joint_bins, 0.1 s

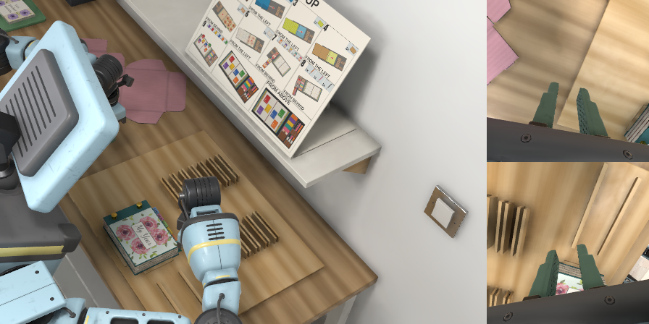R joints 118 42 -77 111 -89 100 127, 478 -177 111, 0 1 -100, -85 -53 -1, 26. L joints 124 55 -84 112 94 -97 -115, 479 265 111, 0 1 -100, 13 -99 -1, 26. Torso joints 339. Base. Camera -64 -922 1380, 45 53 -72, 82 -57 10

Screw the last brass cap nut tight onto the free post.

done
